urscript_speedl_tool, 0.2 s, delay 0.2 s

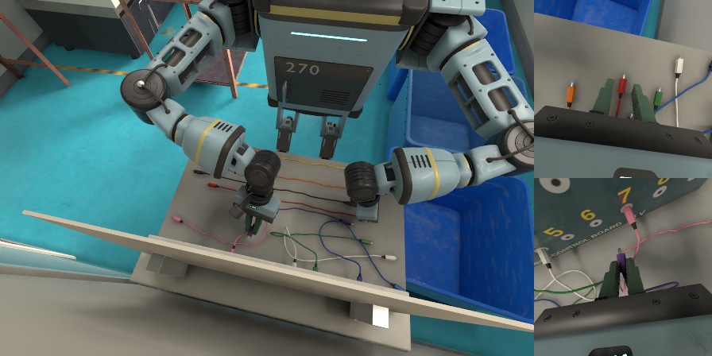R -64 671 169, -19 89 -42, -92 0 40, 13. L 298 709 220, 45 88 -11, -25 1 -97, 30. Base. Camera 765, -3 90 44, 100 3 0

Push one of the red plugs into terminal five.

speedl(in_tool([0.040, -0.013, 0.075, 0.09, -0.01, -0.18]), a=5) # right
rq_move(255) # right
speedl(in_tool([0.000, 0.000, 0.000, 0.00, 0.00, 0.00]), a=5) # left
rq_move(186) # left
set_base([0.000, 0.000, 0.00])
